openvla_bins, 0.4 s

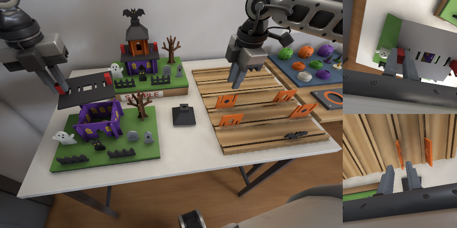R 193 -100 484, 0 64 77, 14 76 -63, 24. L -292 -71 409, 0 64 77, 94 -25 21, 12. Base. Head -17 50. Camera 438, 0 -64 -77

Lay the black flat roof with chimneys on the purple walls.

128 128 128 128 128 128 56 136 162 140 128 150 155 0 128 128 128 128 128
